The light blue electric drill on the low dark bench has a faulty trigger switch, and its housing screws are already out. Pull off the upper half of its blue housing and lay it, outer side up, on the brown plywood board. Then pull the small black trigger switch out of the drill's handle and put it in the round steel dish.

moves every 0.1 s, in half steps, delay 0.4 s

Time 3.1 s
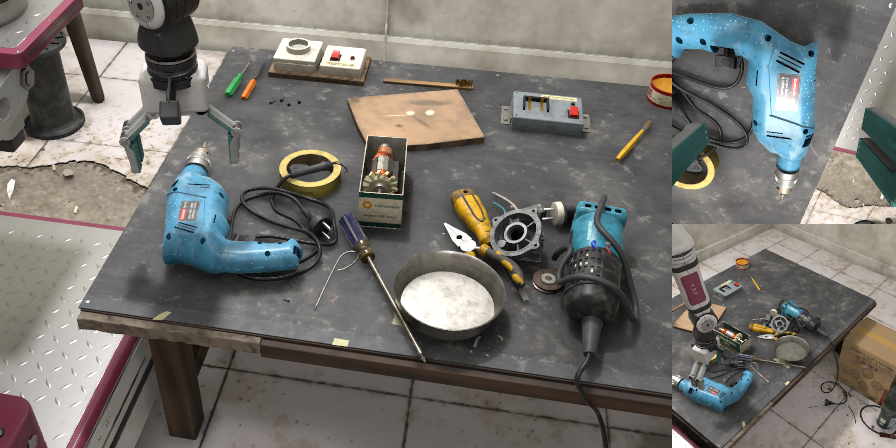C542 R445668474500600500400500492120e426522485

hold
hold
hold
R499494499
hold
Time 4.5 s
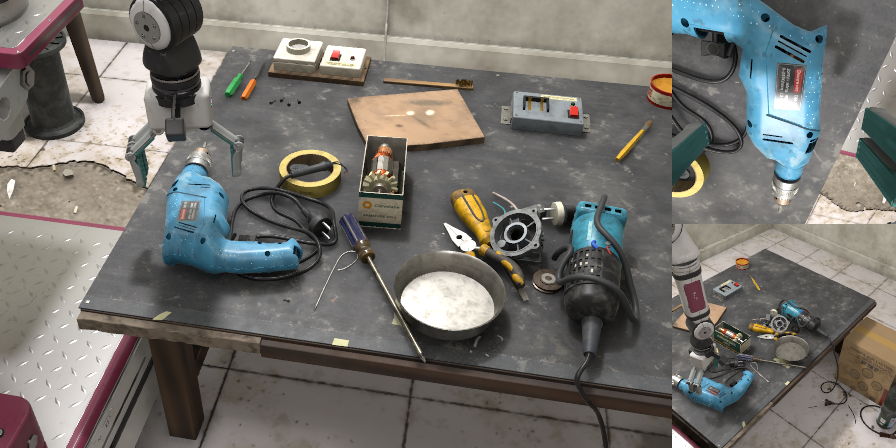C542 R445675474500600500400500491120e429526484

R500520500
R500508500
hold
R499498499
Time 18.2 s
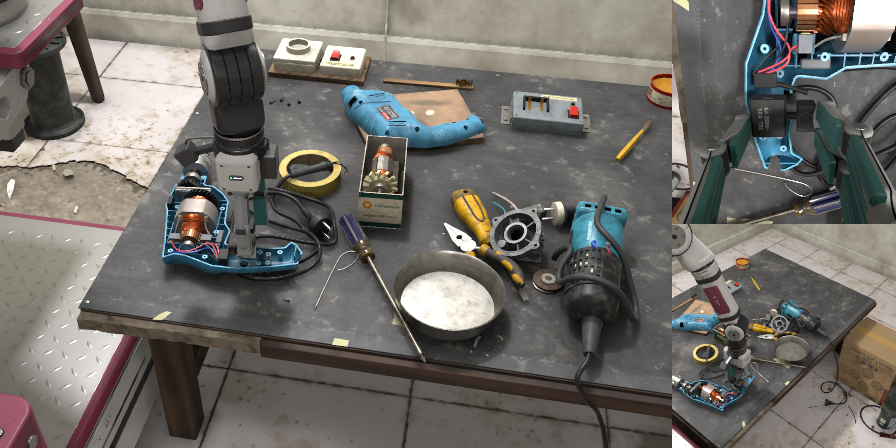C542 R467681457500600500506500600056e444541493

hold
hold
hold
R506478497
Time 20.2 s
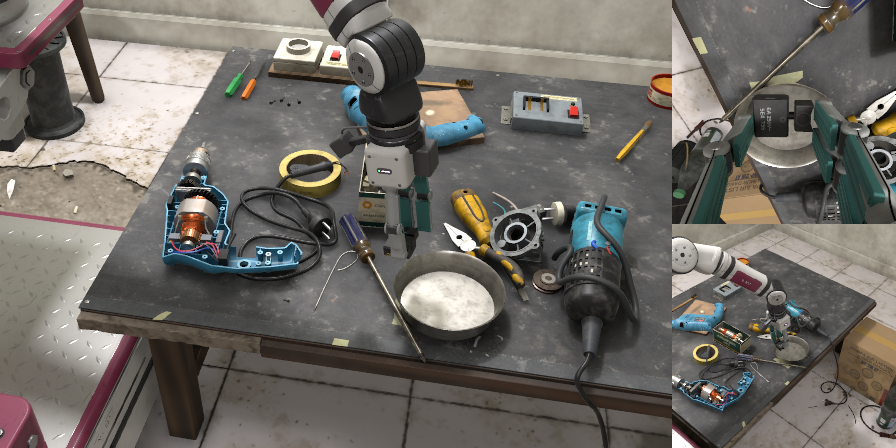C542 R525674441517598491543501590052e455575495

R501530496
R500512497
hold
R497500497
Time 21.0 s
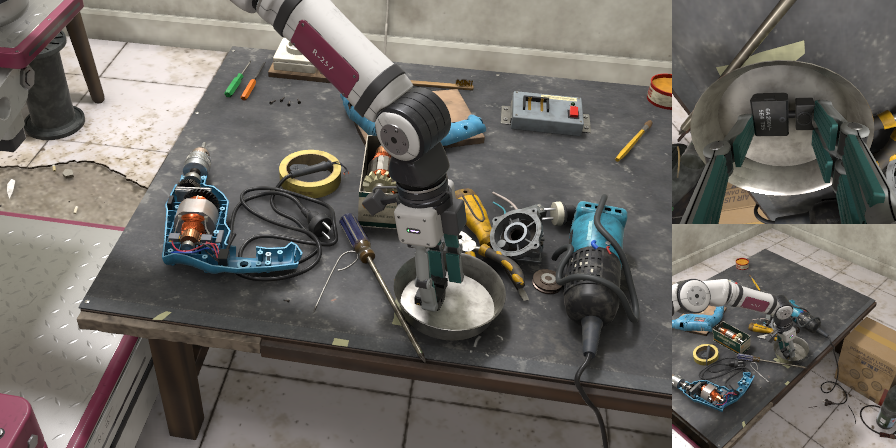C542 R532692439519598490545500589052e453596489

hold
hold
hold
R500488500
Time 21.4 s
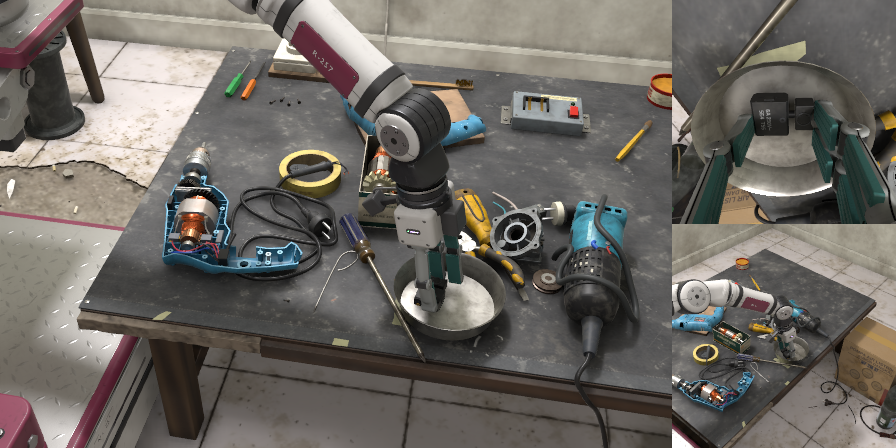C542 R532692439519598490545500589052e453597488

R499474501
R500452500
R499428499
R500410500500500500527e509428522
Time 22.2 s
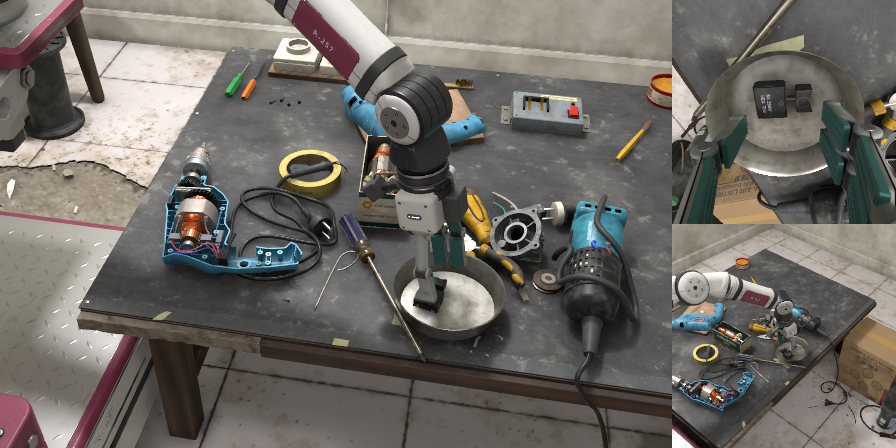C542 R532681438519598490545500589065e455583492

R499452499
R499472499
R500486500
hold
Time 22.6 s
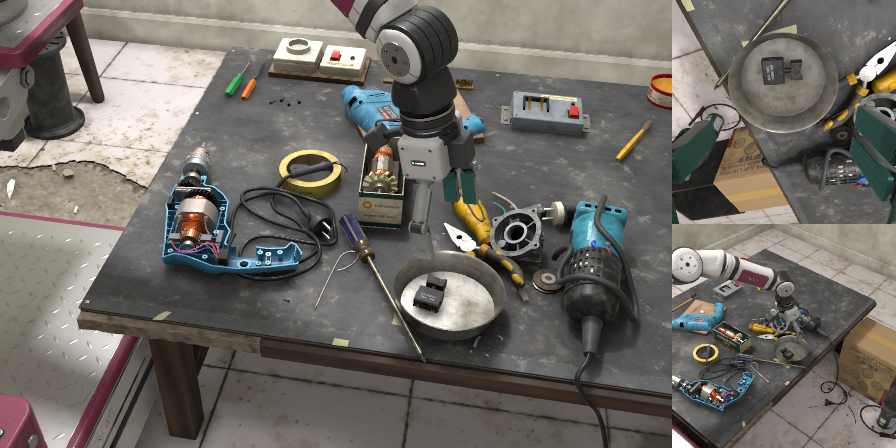C542 R532664439520597490545500589113e454572495

hold
hold
hold
hold
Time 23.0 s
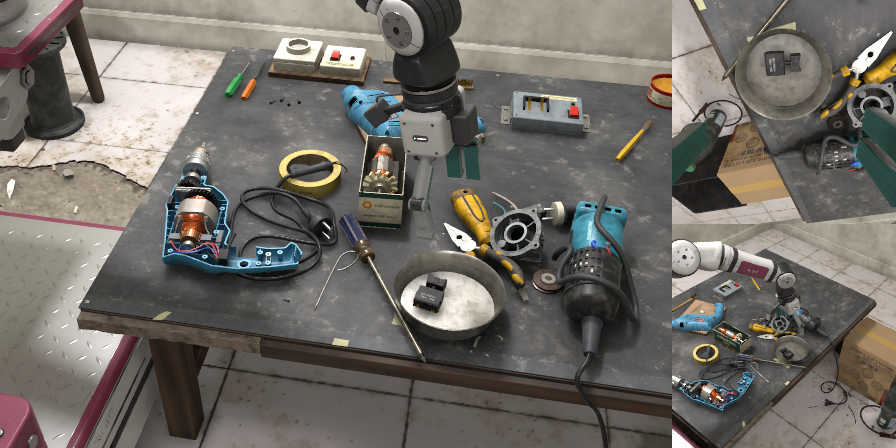C542 R532657439520598490545500589120e454568495

hold
hold
hold
hold
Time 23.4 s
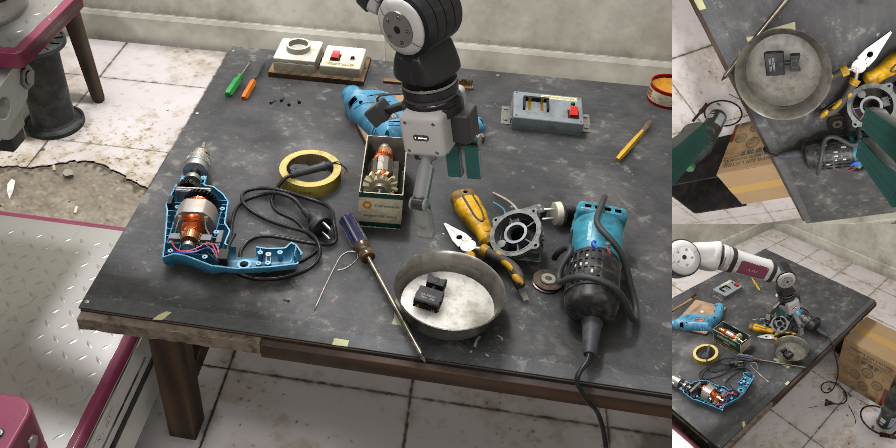C542 R532657439520598490545500589120e454568495

hold
hold
hold
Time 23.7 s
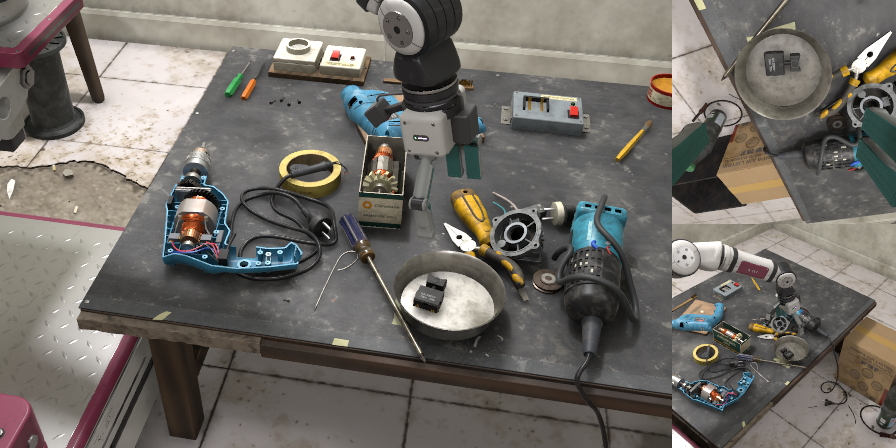C542 R532657439520598490545500589120e454568495

hold
hold
R499496499
done
